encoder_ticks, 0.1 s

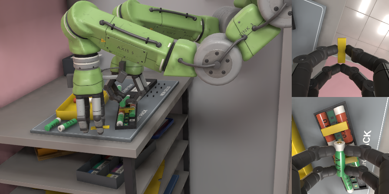R joints -28 -24 63 66 39 -124 -106, 436 -25 47, 12 -1 -99, -99 6 -12, 11, tips 19 -14 130, 18 13 131, -18 13 131, -18 -14 131. L joints 0 -17 51 78 121 146 45, 454 197 62, 0 0 -100, -23 97 0, 7, tips 18 13 147, 18 -10 146, -18 -4 145, -18 5 145. Torso joints 786. Base. Camera 117 1002 425, 23 -92 -32, -97 -23 -5
1727,1773,2768,2801,2496,640,845,11,19,-14,130,18,13,131,-18,13,131,-18,-14,131,2047,1854,2633,2933,3430,3711,2557,7,18,13,147,18,-10,146,-18,-4,145,-18,5,145,786,0,0,2048

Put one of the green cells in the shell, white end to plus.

1614,1791,2758,2792,2467,637,820,0,19,-7,126,18,0,124,-18,1,124,-18,-1,123,2048,1854,2632,2933,3430,3711,2557,0,19,-7,137,15,18,130,-18,21,130,-18,-20,130,786,0,0,2048
